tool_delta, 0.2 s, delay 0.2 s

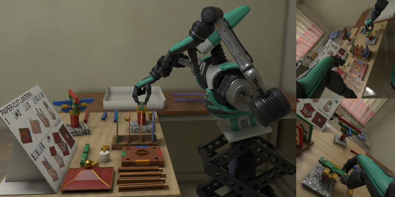R -31 369 1576, -4 100 -2, -100 -4 2, 15, tips 15 32 125, 23 62 126, 7 62 126, -9 38 59, -21 39 53. L 115 163 1102, 0 100 1, 86 0 -52, 96, tips 15 12 123, 21 -106 124, 4 -106 125, -13 -107 122, -28 -104 102. Base. Camera 498, 0 22 98, 100 0 0

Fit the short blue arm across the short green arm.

R499500496500500500521t500488500i500510500m499510500r500501503l500500503 L500500500 B500500500
